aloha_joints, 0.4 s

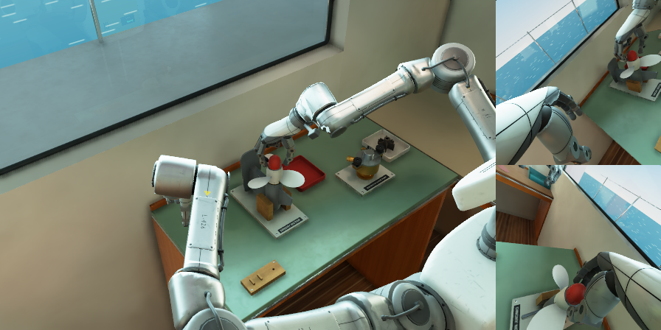R joints 112 43 -96 104 88 -43 44, 657 55 217, -1 -2 -100, 70 72 -2, 42, tips 14 21 134, 25 80 135, 7 80 135, -11 44 71. L joints 119 99 -102 117 103 -57 21, 581 397 302, 0 0 -100, -94 35 0, 59, tips 12 -13 134, 26 -89 136, 7 -89 136, -11 -44 71. Torso joints 663. Camera -140 721 1123, 61 -43 -66, -59 -80 -2
[2.082, 1.733, -1.786, 2.047, 1.792, -1.002, 0.368, 0.57, 0.012, -0.013, 0.134, 0.026, -0.089, 0.136, 0.007, -0.089, 0.136, -0.011, -0.044, 0.071, 1.957, 0.755, -1.684, 1.807, 1.542, -0.749, 0.766, 0.41, 0.014, 0.021, 0.134, 0.025, 0.080, 0.135, 0.007, 0.080, 0.135, -0.011, 0.044, 0.071, 0.663]

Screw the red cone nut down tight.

[2.081, 1.735, -1.787, 2.048, 1.791, -1.000, 0.367, 0.57, 0.012, -0.013, 0.134, 0.026, -0.089, 0.136, 0.007, -0.089, 0.136, -0.011, -0.044, 0.071, 1.681, 0.651, -1.214, 1.452, 2.034, -1.123, -0.472, 0.41, 0.014, 0.021, 0.134, 0.025, 0.080, 0.135, 0.007, 0.080, 0.135, -0.011, 0.043, 0.071, 0.664]
